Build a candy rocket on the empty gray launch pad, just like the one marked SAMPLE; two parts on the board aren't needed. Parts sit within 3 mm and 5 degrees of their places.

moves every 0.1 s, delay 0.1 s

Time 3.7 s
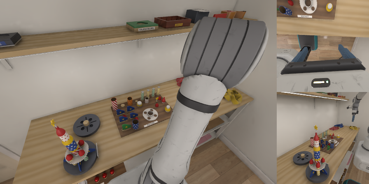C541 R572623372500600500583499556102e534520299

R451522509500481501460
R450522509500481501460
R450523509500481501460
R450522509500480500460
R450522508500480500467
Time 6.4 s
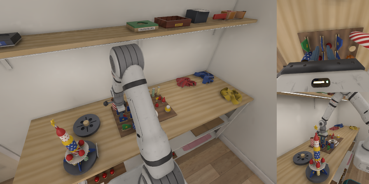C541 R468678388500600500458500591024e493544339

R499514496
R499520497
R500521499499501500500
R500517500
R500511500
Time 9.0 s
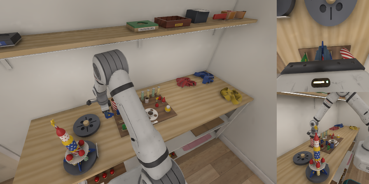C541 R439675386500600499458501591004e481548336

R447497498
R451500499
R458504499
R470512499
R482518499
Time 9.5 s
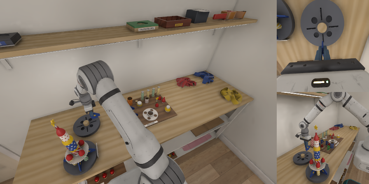C541 R414675384500600499458501591004e467557335

R492517500
R498512500
R501505500
R501502500
hold
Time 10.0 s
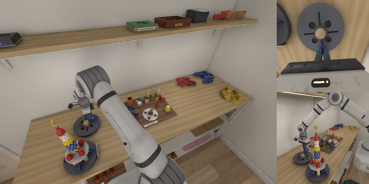C541 R410682384500600499458501591004e463563336

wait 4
R500500497
R499501494
R499503495
R499505498501500501500
R500507499
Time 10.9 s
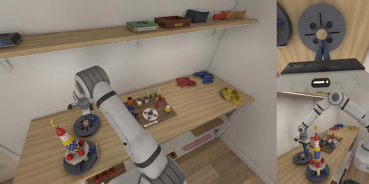C541 R410682383500600499458500591004e462562336

R500507499
R500508500
R500509500
hold
hold
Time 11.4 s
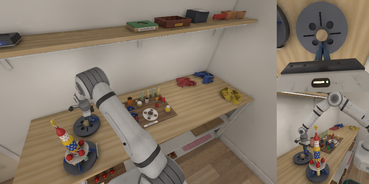C541 R410687382499600500458500591004e461564337

hold
R500501500500500500514
hold
hold
hold
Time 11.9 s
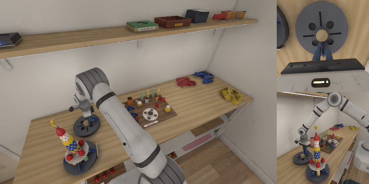C541 R410687382499600500458499591018e461565337

R500494500
R500486500
R501477500
R502471500
R508472501
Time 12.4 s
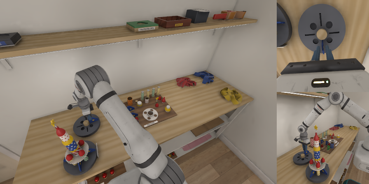C541 R410680382499600500458499591018e463562335

R518476503
R531483505500500499506
R544491507
R552497508
R555498508
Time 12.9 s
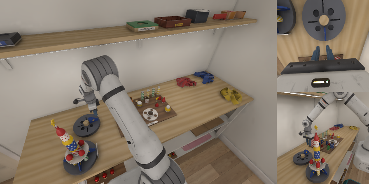C541 R426671385500600500458499591025e472552334

R555498508
R555498508
R555498508
R555498508
R554498508
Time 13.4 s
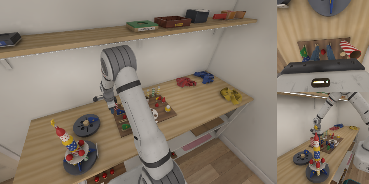C541 R455670390499600500458499591024e487544336

R554498508
R552499508
R549502507
R540507506499500499500
R527514504
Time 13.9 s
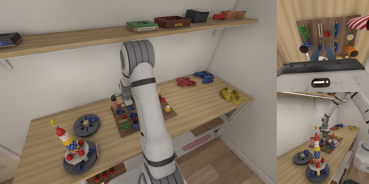C541 R482671395499600500458500591024e502540339

R515518502
R506515501
R501509500
hold
hold
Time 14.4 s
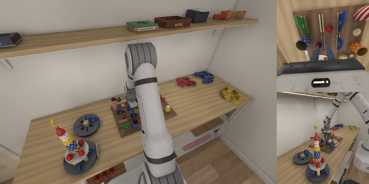C541 R488678396500600499458501591024e505544344

hold
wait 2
R500507500
R500515501
R500521501
R500522500
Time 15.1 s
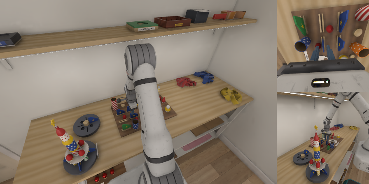C541 R488681396500600499458501591024e504546346

R500517499
R500511500
R500505500
hold
hold
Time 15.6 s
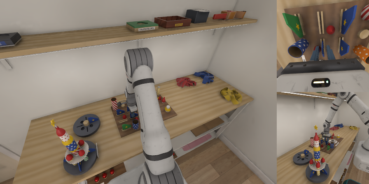C541 R488688396500600499458501591024e503551350

R500499500501500501475
hold
R500500500500500500500
hold
hold
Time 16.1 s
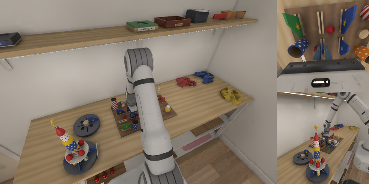C541 R488688396500600500458500591008e503550350

hold
hold
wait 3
R500491500500500500504
R500482500
R497475499500502500500
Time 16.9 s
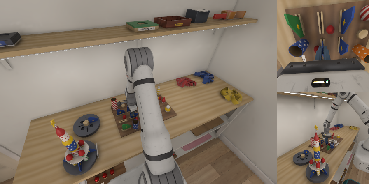C541 R488686396500600500458500591004e503550349

R493473497500504500500
R484477495500508500500
R476483492500513500500
R469491491500517500500
R466496490500518500500
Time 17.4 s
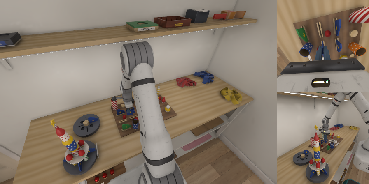C541 R480675394500600500473500596004e501543341

R465498490500519500500
R465498489500519500500
R465499489500519501500
R465499490500519501500
R465499490500519501500
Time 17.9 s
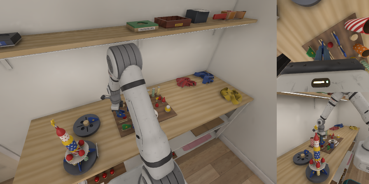C541 R461674388500600500507500600004e492543337

R465498489499519500500
R465498489499519500500
R465499490500519500500
R465499490500519501500
R465498489500519501500
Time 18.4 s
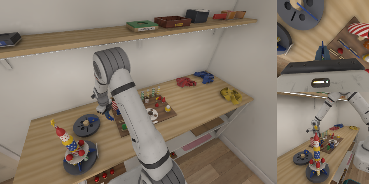C541 R443673382500600500541500591004e482545334

R466498489500519500500
R466499489500519500500
R465499490500519500500
R465498490500519500500
R465498490500519500500
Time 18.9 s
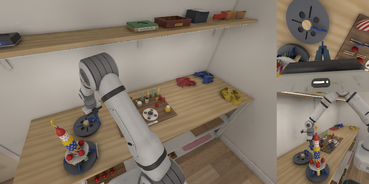C541 R424672376500600500571500571004e473548330

R466499490500519501500
R469503490500517501500
R473507491500515500500
R479514494500511500500
R486520496500507501500
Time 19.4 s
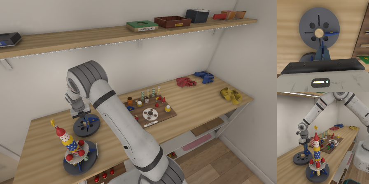C541 R408674370500600500589500546004e464553327

R494518498500504501500
R498512500
R500506500
hold
hold
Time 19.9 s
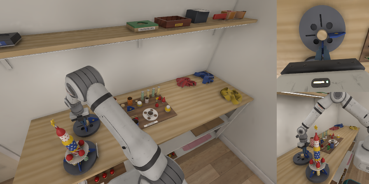C541 R405681369499600500591501541004e459559329

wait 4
R501502499
R501505498
R501506499
R500506500501500499500
R500507500
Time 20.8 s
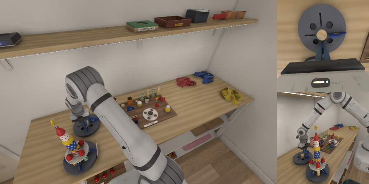C541 R405683369499600500591500541004e459559329

R500508499500500500500
R500508500
R500507500
R500505500
hold
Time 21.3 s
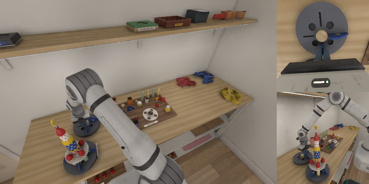C541 R405687369500600501591500541004e458562330

hold
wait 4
R500502500500500500515
hold
hold
hold
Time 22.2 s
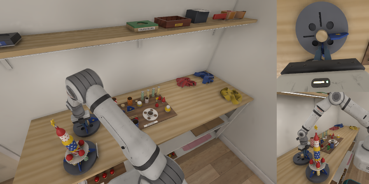C541 R405687369500600501591500541013e457562330

hold
hold
R500496500
R500488500
R501480499
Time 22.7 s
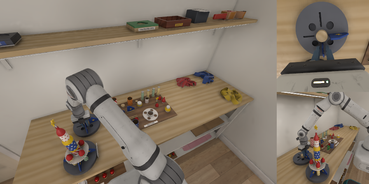C541 R405686369500600501591500541019e458562330

R501473500500499500500
R504471502500497500500
R511475507500493500500
R520482511500489500500
R527490515500485500500
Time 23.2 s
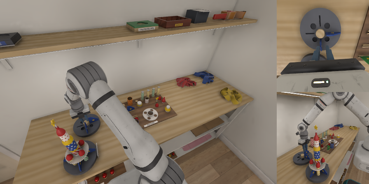C541 R409673371499600501588500548019e463554327

R531495517500482500505
R532498518500481499500
R532498518500481499500
R533499517500481500500
R533499518500481500500
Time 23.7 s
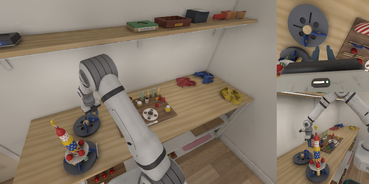C541 R425671381500600500567500574024e472549331

R532499518500481500500
R531499518500480499500
R532499518500480499500
R533499518500481500500
R533499518500481500500
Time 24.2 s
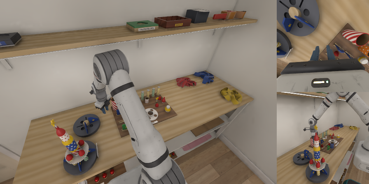C541 R442671391500600500536500593024e481547336

R532498518500481500500
R532498518500481500500
R532499518500481499500
R532499518500481499500
R532499517500481500500
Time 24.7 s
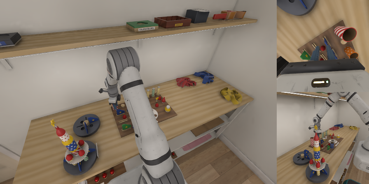C541 R459670401500600500502500600024e490547342

R532499517500481500500
R532499517500481500500
R530501517500482500500
R526505515501484500500
R520513511501488500500
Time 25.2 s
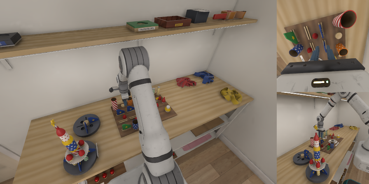C541 R475670411499600499468500595024e499548346

R514517507500492499500
R507515504500496499500
R502511501
hold
hold
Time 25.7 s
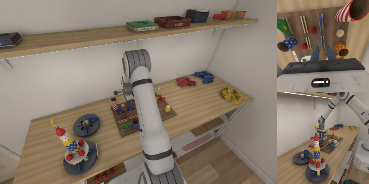C541 R480677413500600500458500591024e501552351

hold
R500500500
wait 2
R500507500
R499515500
R499521500
R500522500
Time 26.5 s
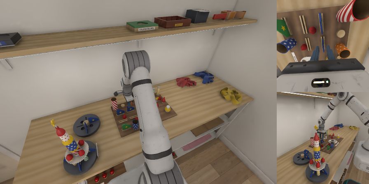C541 R480681413500600500459500591024e500554353

R500518500
R500511500
hold
hold
R500500500500500501475
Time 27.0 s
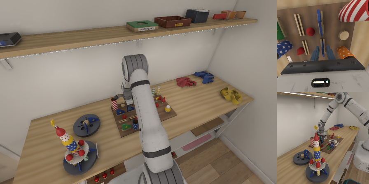C541 R480689413500600500459500591024e499559356

hold
R500500500500500500500
hold
hold
hold
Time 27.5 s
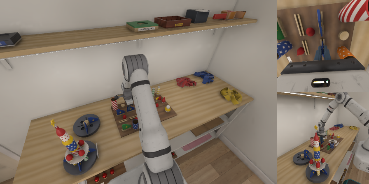C541 R480689413500600500458500591005e499559356

hold
hold
R500491500500500500504
R500481500
R497471499500498500500
R493466497500496500500
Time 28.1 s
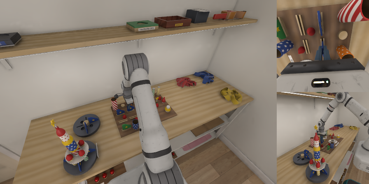C541 R480685413500600500459500591004e500557355

R483465495500491500500
R473468492500485500500
R467472490500482500500
R465476489500481500500
R464479490500481500500
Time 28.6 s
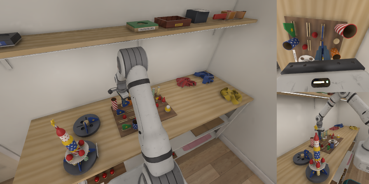C541 R470668410500600500441500581004e497548345

R464482490500481500500
R464483489499481500500
R465485489499480500500
R465490490500481501500
R464496490500481501500
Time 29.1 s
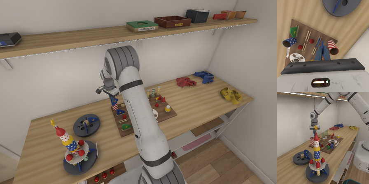C541 R450658404501600500416501555004e489545339

R464501489500481500500
R464505489500481500500
R464507490500481501500
R465507490500481501500
R465507490500480500500
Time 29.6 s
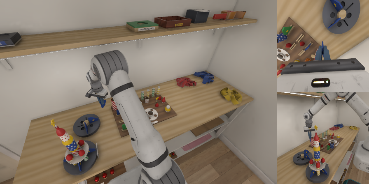C541 R431659398500600500402500522004e479549337

R464507489500480500500
R464508489500481500500
R464508489500481501500
R464508490500481501500
R466511490500482500500
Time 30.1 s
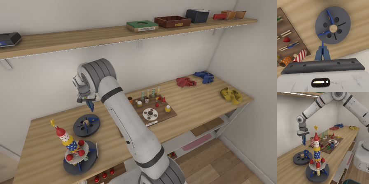C541 R412663392500600500401500485004e468556335

R470519491500484500500
R475526493500486501500
R484530495500491501500
R493531498
R498523499500499500500
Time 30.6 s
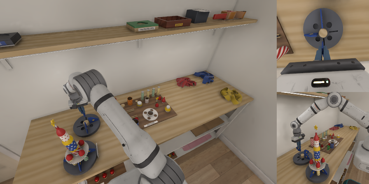C541 R398674387500600500409500459004e458567336

R500515500
R500506500
hold
hold
hold
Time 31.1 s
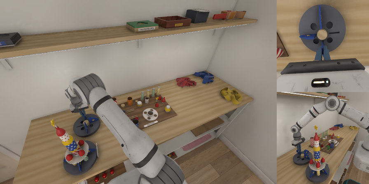C541 R397681387500600500409500458004e456571337

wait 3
R500502499
R500505499
R500506499
R500506500
R500507500
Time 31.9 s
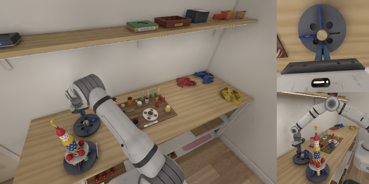C541 R397683387500600500409500458004e456572337

R500507500
R500508500
R500507500
R500505500
hold
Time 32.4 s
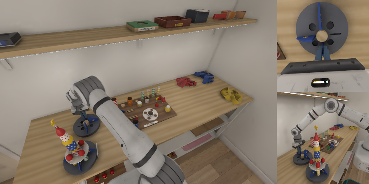C541 R397687387500600500409500458004e455575338

hold
R500501500500500500514
hold
hold
hold
hold
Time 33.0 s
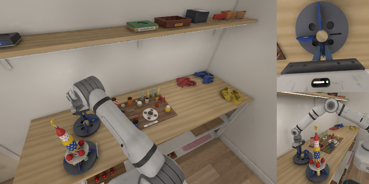C541 R397688387500600500409500458018e455575338

hold
R500494500
R500486500
R501478499
R502472499500501500500
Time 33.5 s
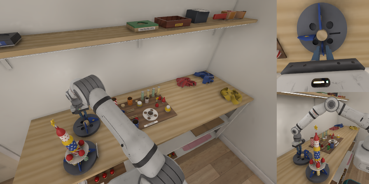C541 R397684387500600500409500458018e456573338

R505472501500504500500
R512478503500509500500
R519485505500513500500
R524491506500517500500
R526495507500519500506
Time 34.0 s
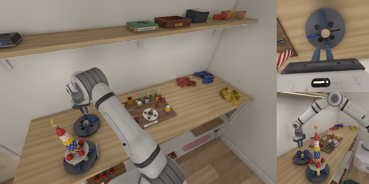C541 R403672389500600500404500473018e461564336

R527497507500519500500
R527498506500519500500
R526499506500519500500
R526499506500519499500
R527499506500519499500
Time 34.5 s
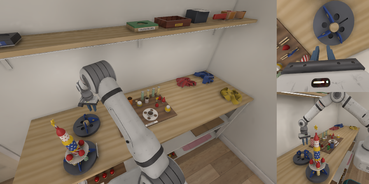C541 R417671392499600500400499508024e468558338

R527499507500519500500
R526499507500518500500
R527499506500518500500
R527499506500519500500
R527498507500519500500
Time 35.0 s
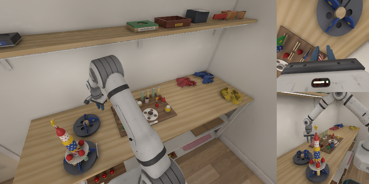C541 R431671396500600500409499542024e476554339

R526499507500519500500
R526499506500519500500
R527499506500519499500
R527498506500518499500
R526499506500518500500
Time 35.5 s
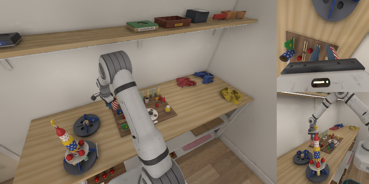C541 R446670400500600500430500571024e483550341

R525501506500518500500
R524503506500518500500
R521508506500515500500
R516514504500511500500
R510516502500507500500
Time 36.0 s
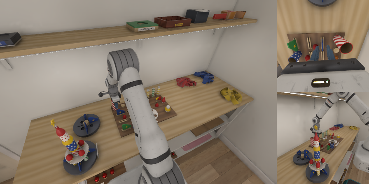C541 R458673404499600500454500589024e489549344

R504514500
R501509500
hold
R500500500
hold
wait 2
